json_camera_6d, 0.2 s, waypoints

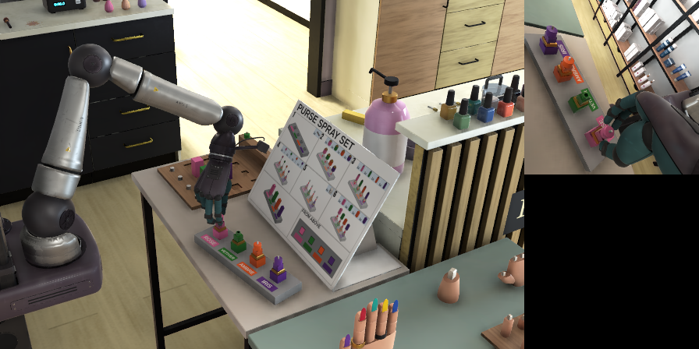R -106 102 1673, 0 83 55, -33 53 -79, 24, tips 14 27 124, 24 66 125, 5 66 126, -10 42 57, -22 41 51. Base. Camera 1033, 1 -86 -51
{"arm": {"position": [-0.106, 0.102, 1.673], "rotation": [0.946, 0.178, -0.272, -0.325, 0.525, -0.786], "gripper": 0.024, "thumb": [0.014, 0.027, 0.124], "index": [0.024, 0.066, 0.125], "middle": [0.005, 0.066, 0.126], "ring": [-0.010, 0.042, 0.057], "little": [-0.022, 0.041, 0.051]}, "base": [0.000, 0.000, 0.000]}

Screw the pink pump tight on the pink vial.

{"arm": {"position": [-0.106, 0.102, 1.671], "rotation": [0.977, -0.119, 0.179, 0.215, 0.531, -0.819], "gripper": 0.028, "thumb": [0.014, 0.025, 0.124], "index": [0.024, 0.069, 0.125], "middle": [0.006, 0.068, 0.126], "ring": [-0.010, 0.040, 0.061], "little": [-0.022, 0.040, 0.055]}, "base": [0.000, 0.000, 0.000]}
